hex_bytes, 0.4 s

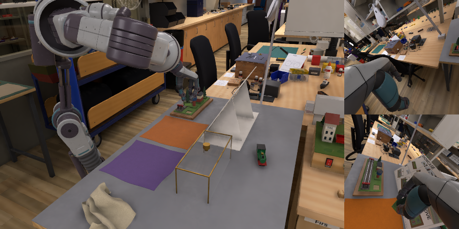R 57 479 1184, -1 100 0, 87 1 49, 13, tips 21 40 153, 34 73 155, 9 73 155. L -207 378 1847, 0 100 0, -90 0 -44, 35, tips 21 -20 153, 21 -96 155, 9 -54 93. Base. Camera 1506, -1 44 90, 100 3 0

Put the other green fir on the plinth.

A4B96E89F7FB80AB23FFF800800800800800800800800800800800800800800800B47800800800800800800800800800800800800
